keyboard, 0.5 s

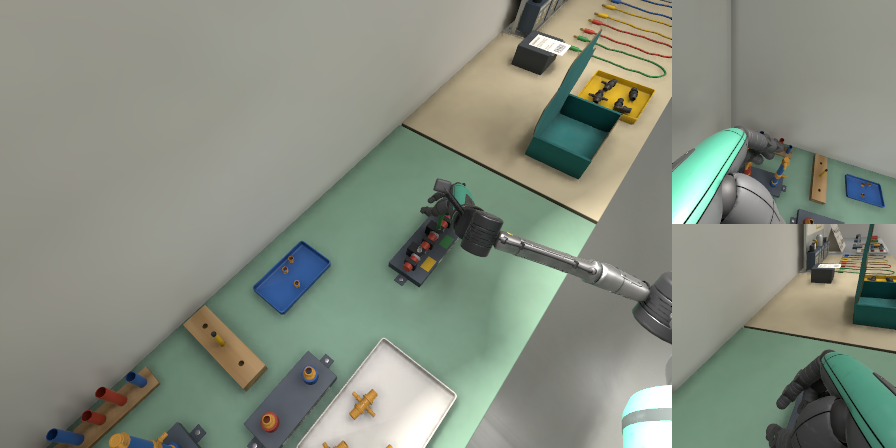R 183 701 534, -50 77 40, 60 -3 80, 8, tips 15 30 124, 15 63 126, 6 44 72, -10 41 65, -22 39 60. L -217 333 -81, 32 68 66, 95 -22 -23, 96, tips 15 12 123, 21 -106 124, 4 -106 125, -13 -107 122, -28 -104 102. Base. Camera 832, -3 82 57, 100 4 0

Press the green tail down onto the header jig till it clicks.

R> r22 middle 0 0 3
